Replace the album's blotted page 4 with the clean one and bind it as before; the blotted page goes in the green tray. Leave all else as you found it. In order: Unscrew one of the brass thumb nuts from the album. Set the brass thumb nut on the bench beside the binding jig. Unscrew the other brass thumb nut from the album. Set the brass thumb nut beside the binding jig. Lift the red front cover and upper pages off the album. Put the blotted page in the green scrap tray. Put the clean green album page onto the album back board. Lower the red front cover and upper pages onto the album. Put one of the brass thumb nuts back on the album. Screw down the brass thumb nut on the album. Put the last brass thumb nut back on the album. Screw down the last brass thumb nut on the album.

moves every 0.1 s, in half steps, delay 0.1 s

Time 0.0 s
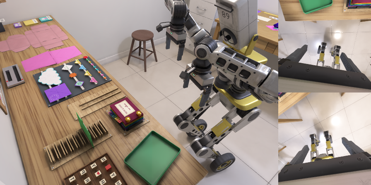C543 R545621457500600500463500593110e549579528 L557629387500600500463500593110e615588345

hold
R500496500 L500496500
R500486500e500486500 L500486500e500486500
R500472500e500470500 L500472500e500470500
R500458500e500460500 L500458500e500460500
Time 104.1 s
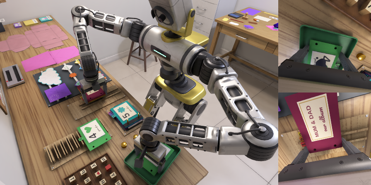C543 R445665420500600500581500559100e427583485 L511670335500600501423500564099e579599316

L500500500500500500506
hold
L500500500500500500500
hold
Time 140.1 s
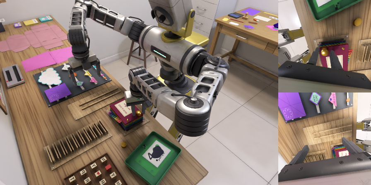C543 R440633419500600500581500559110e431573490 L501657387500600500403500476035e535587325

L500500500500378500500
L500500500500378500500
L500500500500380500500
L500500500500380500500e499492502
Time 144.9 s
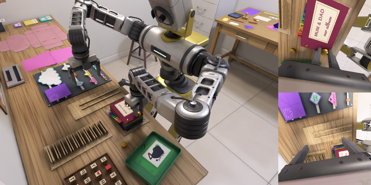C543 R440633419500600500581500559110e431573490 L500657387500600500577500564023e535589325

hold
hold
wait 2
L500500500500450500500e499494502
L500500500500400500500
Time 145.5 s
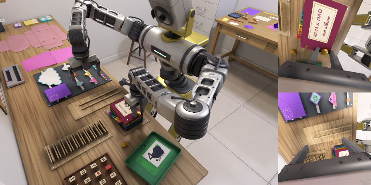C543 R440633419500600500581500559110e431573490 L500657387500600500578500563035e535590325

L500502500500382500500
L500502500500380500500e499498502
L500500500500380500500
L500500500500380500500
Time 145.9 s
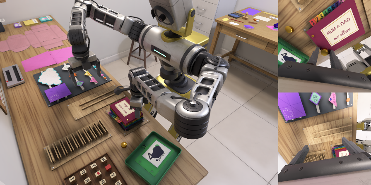C543 R440633419500600500581500559110e431573490 L500657387500600500509500600035e535589325

L500500500500380500500e502492501
L500500500500380500500
L502500501500380500500
L500500500500378500500
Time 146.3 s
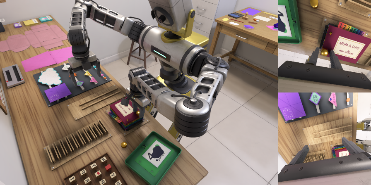C543 R440633419500600500581500559110e431573490 L500657387500600500428500569035e535588325

L500500500500378500500
L500500500500380500500e500492500
L500500500500380500500
L500500500500380500500
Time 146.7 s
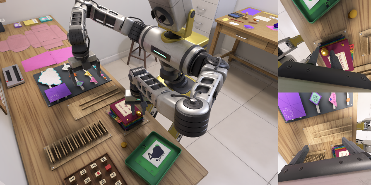C543 R440633419500600500581500559110e431573490 L500657387500600500401500487035e535587325

L500502500500380500500
L500500500500380500500e500494500
L500500500500380500500
L500500500500378500500
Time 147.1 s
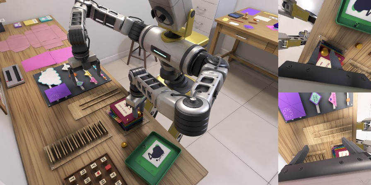C543 R440633419500600500581500559110e431573490 L500657387500600500439500421035e535586326

L500502500500378500500e499496502
L500500500500380500500
L500500500500380500500
L500500500500380500500e500490503
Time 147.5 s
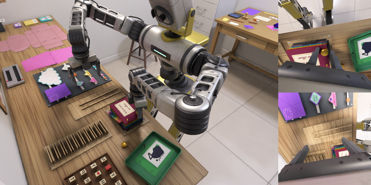C543 R440633419500600500581500559110e431573490 L500657387500600500535500406035e535586326

L500500500500380500500
L500500500500380500500
L500500500500380500500
L500500500500388500500
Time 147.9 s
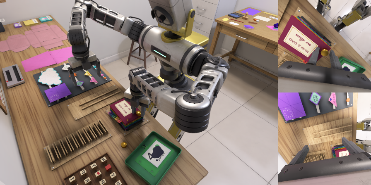C543 R440633419500600500581500559110e431573490 L500657387500600500595500468035e535584326

L500500500500428500500
L500500500500474500482
hold
hold
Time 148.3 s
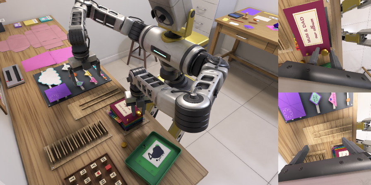C543 R440633419500600500581500559110e431573490 L500657387500600500598500522023e535584326

hold
L500500500500508500493
L500500500500550500504e499496502
L500500500498594499500
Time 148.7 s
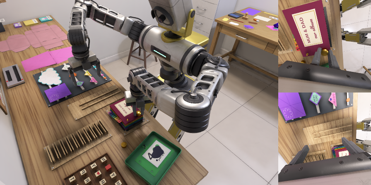C543 R440633419500600500581500559110e431573490 L500657387500600500599500515023e535584326

L500500500498616499500
L500500500500620500500
L500500500500620500500
L500500500500620500500e500502500
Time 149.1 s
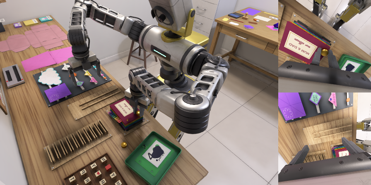C543 R440633419500600500581500559110e431573490 L500657387500600500583500445023e535585326

L500500500500620500500
L500500500500622500500
L500500500500622500500
L500500500500620500500e500502500
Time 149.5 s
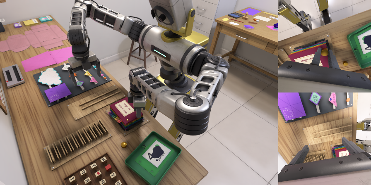C543 R440633419500600500581500559110e431573490 L500657387500600500498500400023e535586326

L500500500500620500500
L500500500500620500500
L500500500500620500500e500502500
L500500500500622500500
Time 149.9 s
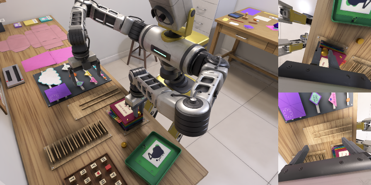C543 R440633419500600500581500559110e431573490 L500657387500600500421500439023e535587325

L500500500500622500500
L500500500500620500500
L500500500500620500500e499500502
L500500500500620500500
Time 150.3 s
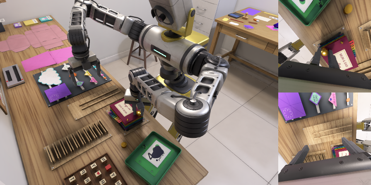C543 R440633419500600500581500559110e431573490 L500657387500600500403500524023e535588325

L500500500500622500500
L500500500500622500500
L500500500500620500500e499498502
L500500500500620500500
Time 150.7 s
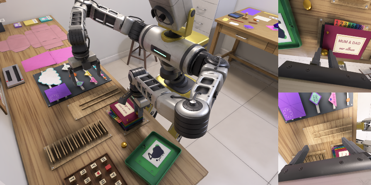C543 R440633419500600500581500559110e431573490 L500657387500600500459500591023e535589325

L500500500500620500500
L500502500500620500500
L500502500500622500500e500498500
L500502500500614500500
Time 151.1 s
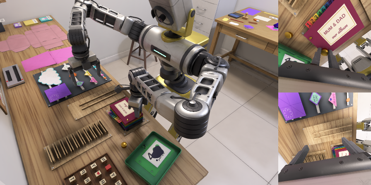C543 R440633419500600500581500559110e431573490 L500657387501600500545500589023e535589325

L500500500500572500500
L500500500500526500512
hold
hold
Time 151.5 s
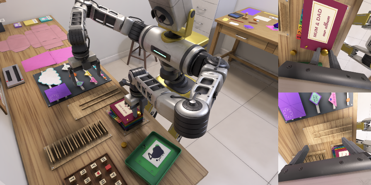C543 R440633419500600500581500559110e431573490 L500657387500600500578500562035e535589325

hold
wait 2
L500500500500450500500
L500500500500400500500
L500500500500380500500
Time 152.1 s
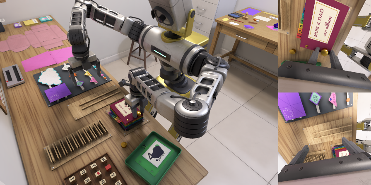C543 R440633419500600500581500559110e431573490 L500657387500600500569500573035e535589325

L500500500500380500500e500496500
L500500500500380500500
L500500500500380500500
L500502500500380500500e500496500
